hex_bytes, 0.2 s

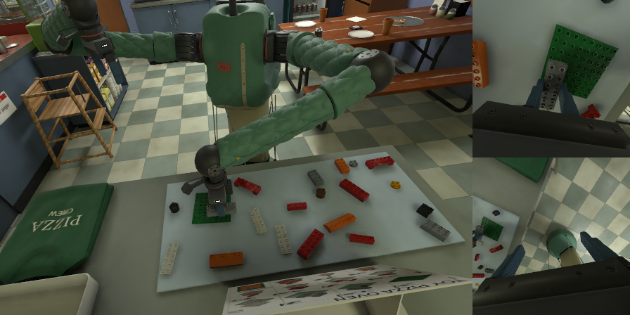R -450 330 818, 0 100 0, -73 0 68, 110. L -100 660 501, 1 100 1, -10 -1 100, 30. Base. Camera 715, -5 66 75, 100 8 0

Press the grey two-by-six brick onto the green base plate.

8008008008067FD8000009208418467FF80F8D3CFD800800800
